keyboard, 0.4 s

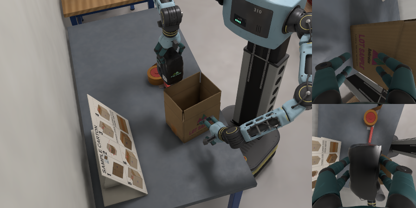R -20 1005 1093, -7 99 13, 88 0 48, 59, tips 18 -36 132, 19 40 132, -19 39 132, -19 -39 131. L 138 1285 899, -39 64 66, -33 -77 55, 60, tips 18 38 131, 19 -38 131, -19 -38 131, -19 37 131. Base. Camera 2192, -6 77 63, 100 7 0

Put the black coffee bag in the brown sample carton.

R> d51 f8 s40 i1 q1 x15
